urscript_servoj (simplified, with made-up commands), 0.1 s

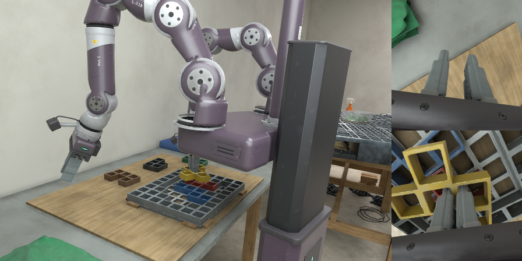R joints -17 30 53 98 67 0 53, 319 -113 88, -1 -1 -100, 97 -24 -1, 8. L joints 34 28 28 125 1 -27 -149, 350 384 184, 35 24 -91, 87 -44 22, 25. Torso joints 818. Base. Camera -408 768 496, 62 -75 -21, -76 -65 8
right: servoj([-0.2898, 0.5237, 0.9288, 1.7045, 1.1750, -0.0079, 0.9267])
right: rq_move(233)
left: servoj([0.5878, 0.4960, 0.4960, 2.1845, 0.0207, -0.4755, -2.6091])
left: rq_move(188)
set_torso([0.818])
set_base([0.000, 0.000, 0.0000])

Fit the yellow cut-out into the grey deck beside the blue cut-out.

right: servoj([-0.4599, 0.7143, 0.6394, 1.7946, 1.1258, 0.0042, 0.8931])
right: rq_move(254)
left: servoj([0.5893, 0.4962, 0.4959, 2.1843, 0.0167, -0.4749, -2.6068])
set_base([0.000, 0.000, 0.0001])
